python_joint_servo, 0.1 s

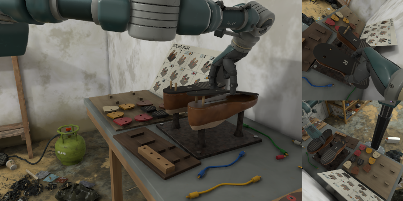R joints 81 46 -81 55 112 -83 -80, 618 -296 1006, -2 -13 -99, 6 99 -13, 66, tips 16 7 124, 24 86 125, 6 90 125, -10 42 58, -21 41 53. Torso joints 765. Base. Camera 51 -860 1226, 46 83 -32, 87 -49 0
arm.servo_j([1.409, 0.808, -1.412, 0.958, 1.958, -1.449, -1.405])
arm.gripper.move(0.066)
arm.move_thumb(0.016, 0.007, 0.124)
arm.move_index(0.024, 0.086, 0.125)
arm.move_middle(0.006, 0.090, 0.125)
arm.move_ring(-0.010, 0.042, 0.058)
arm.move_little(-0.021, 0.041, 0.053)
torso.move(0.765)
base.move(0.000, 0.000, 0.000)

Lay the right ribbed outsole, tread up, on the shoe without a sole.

arm.servo_j([1.408, 0.807, -1.409, 0.945, 1.958, -1.455, -1.416])
arm.gripper.move(0.052)
arm.move_thumb(0.017, 0.014, 0.124)
arm.move_index(0.023, 0.083, 0.126)
arm.move_middle(0.006, 0.086, 0.124)
arm.move_little(-0.021, 0.041, 0.052)
